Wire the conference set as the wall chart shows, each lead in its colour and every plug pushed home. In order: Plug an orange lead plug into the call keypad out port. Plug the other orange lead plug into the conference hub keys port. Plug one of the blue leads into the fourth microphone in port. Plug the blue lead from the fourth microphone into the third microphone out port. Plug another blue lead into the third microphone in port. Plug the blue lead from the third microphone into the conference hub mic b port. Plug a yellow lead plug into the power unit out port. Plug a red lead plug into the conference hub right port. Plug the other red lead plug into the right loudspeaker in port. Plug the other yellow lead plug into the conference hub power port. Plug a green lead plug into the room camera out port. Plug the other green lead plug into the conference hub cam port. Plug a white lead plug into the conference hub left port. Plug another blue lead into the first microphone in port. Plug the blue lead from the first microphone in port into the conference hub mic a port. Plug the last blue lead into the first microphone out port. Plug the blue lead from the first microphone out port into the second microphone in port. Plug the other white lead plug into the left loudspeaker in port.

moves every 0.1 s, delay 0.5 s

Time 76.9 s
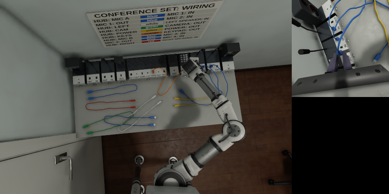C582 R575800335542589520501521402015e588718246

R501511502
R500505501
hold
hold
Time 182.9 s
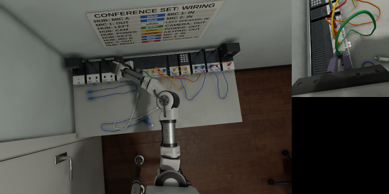C582 R491819331558581510511504401016e525735277

R500502501500500501500
R500499501500500502500
hold
hold
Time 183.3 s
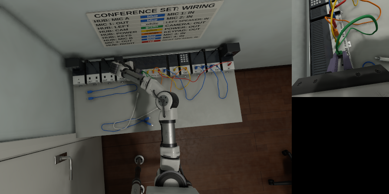C582 R491819331559580510511504401016e524736277

hold
hold
R500500500500500501513
hold
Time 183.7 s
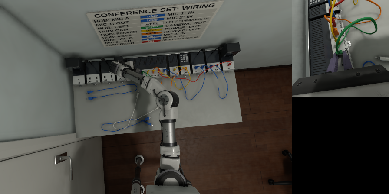C582 R491820331558581509511503401016e525736277

hold
hold
hold
hold
R500499500
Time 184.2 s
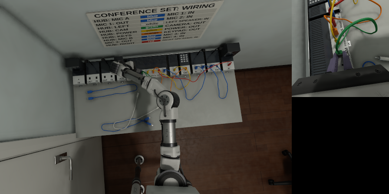C582 R491820331557582509510503401016e525735277

R498496500
R494491499
R489486498
R486480497
